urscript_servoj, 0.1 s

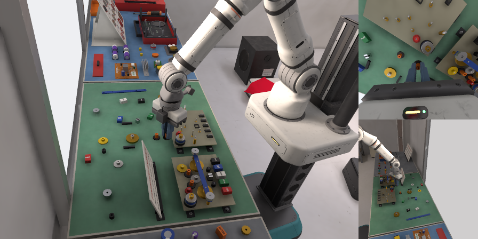R joints 0 32 111 0 37 -27, 557 -2 75, 0 0 -100, -46 89 0, 10. Torso joints 531. Base. Camera 852 659 730, -35 -69 -63, -92 37 10
servoj([0.0036, 0.5581, 1.9353, -0.0009, 0.6500, -0.4761])
rq_move(231)
set_torso([0.531])
set_base([0.000, 0.000, 0.0000])

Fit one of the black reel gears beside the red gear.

servoj([0.0580, 0.4617, 2.0569, -0.0041, 0.6301, -0.5278])
rq_move(255)
set_base([0.000, 0.000, -0.0001])
